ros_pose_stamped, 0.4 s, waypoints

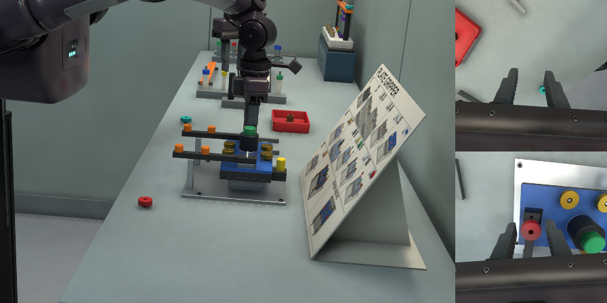R 522 28 102, -1 0 -100, 26 -97 0, 40. L 441 304 182, 0 0 -100, -74 -67 0, 36. Base. Camera 653 -1411 525, -12 94 -32, 99 14 6
right_pose: {position: {x: 0.5220, y: 0.0278, z: 0.1021}, orientation: {x: 0.992, y: 0.129, z: -0.003, w: 0.001}}
right_gripper: {position: 0.0403}
left_pose: {position: {x: 0.4408, y: 0.3043, z: 0.1820}, orientation: {x: -0.915, y: 0.403, z: 0.000, w: 0.000}}
left_gripper: {position: 0.0361}
base: {forward: 0.0000, left: 0.0000, turn_left: 0.000}

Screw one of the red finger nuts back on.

right_pose: {position: {x: 0.5215, y: 0.0284, z: 0.1023}, orientation: {x: 0.990, y: 0.138, z: -0.003, w: 0.001}}
right_gripper: {position: 0.0332}
left_pose: {position: {x: 0.4409, y: 0.3042, z: 0.1821}, orientation: {x: -0.915, y: 0.403, z: 0.000, w: 0.001}}
base: {forward: 0.0001, left: -0.0001, turn_left: 0.000}
